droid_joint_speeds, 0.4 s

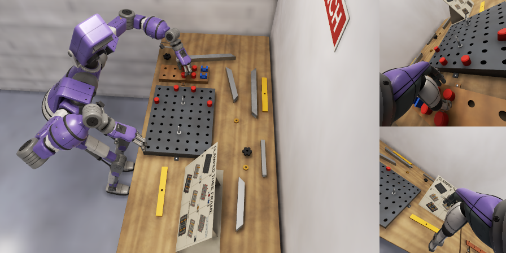R joints 92 109 -27 125 -76 82 -155, 346 -381 367, 0 0 -100, 100 0 0, 96, tips 15 -12 123, 21 106 124, 4 106 125, -13 107 122. L joints 61 75 -41 104 92 -53 -28, 481 317 74, 0 0 -100, -70 71 0, 48, tips 15 -15 124, 24 -78 126, 7 -78 125, -10 -41 66. Torso joints 405. Base. Camera 683 -1081 1529, -7 56 -82, 100 9 -2

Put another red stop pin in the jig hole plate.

[0.00, 0.00, 0.00, 0.00, 0.00, 0.00, 0.00, 0.00, 0.000, 0.000, 0.000, 0.000, 0.000, 0.000, 0.000, 0.000, 0.000, 0.000, 0.000, 0.000, -0.09, -0.05, -0.03, -0.07, 0.00, 0.11, -0.09, 0.67, 0.000, -0.012, 0.000, 0.000, 0.018, 0.000, 0.000, 0.016, 0.000, 0.000, 0.000, 0.000, 0.000, 0.000, 0.000, 0.000]
